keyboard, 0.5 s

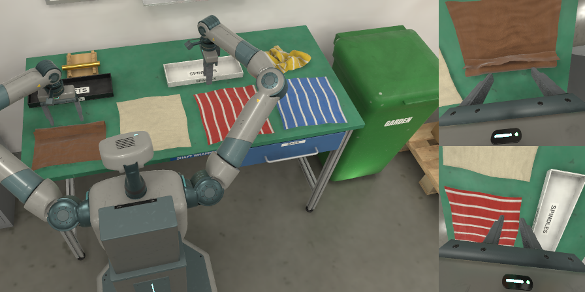R 8 1205 1279, 0 100 0, -24 0 97, 43. L -561 1280 1083, 0 100 0, -97 0 -24, 104. Base. Camera 2195, 4 80 60, 100 -5 0

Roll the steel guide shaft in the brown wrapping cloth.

L> a1 f15 w2 e1
